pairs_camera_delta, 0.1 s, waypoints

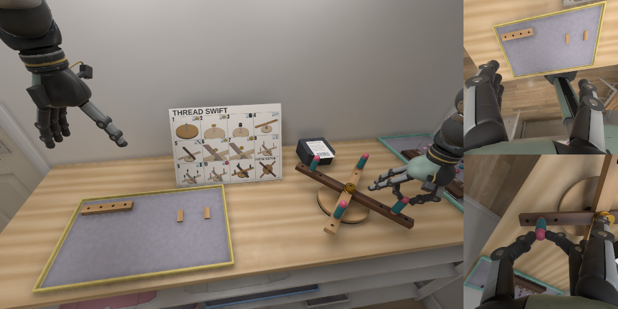R 507 125 595, -1 77 64, -79 -39 46, 11, tips 0 -16 144, 23 89 140, 0 13 146, -23 77 145. L -316 -36 451, 0 77 63, 99 7 -9, 126, tips 0 76 145, 23 -74 147, 0 -74 147, -23 -74 147. Base. Camera 614, 0 -77 -64

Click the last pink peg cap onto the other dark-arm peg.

R: position x=-1 y=-8 z=-4 rotation rx=-0.1 ry=-0.4 rz=-0.3 grip=-10 thumb thumb_x=+0 thumb_y=+17 thumb_z=-8 index index_x=+0 index_y=-1 index_z=+0 middle middle_x=+0 middle_y=-26 middle_z=-13 ring ring_x=+0 ring_y=+0 ring_z=+0 | L: position x=+1 y=-1 z=+0 rotation rx=+0.1 ry=+0.0 rz=+0.0 | base forward=-1 left=-1 turn_left=-0.1
